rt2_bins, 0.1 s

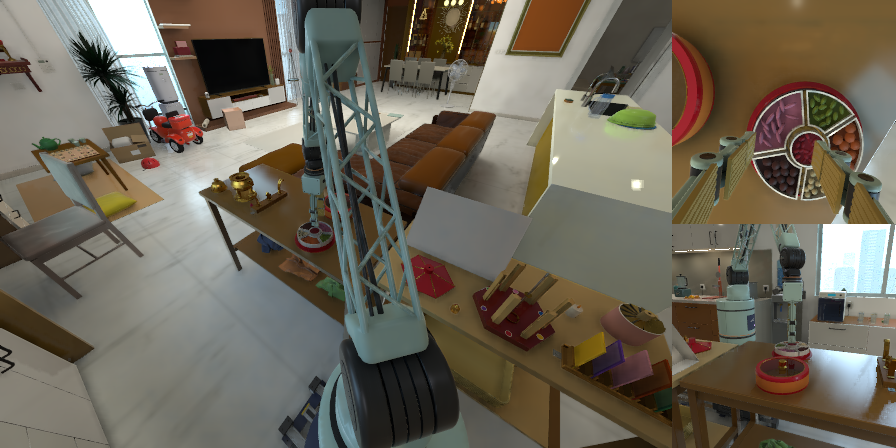R 617 -502 113, 0 0 -100, -35 94 0, 73. Base. Camera 31 142 796, 46 -61 -64, -80 -60 0

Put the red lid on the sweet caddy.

0 131 111 131 128 128 128 185 128 128 128
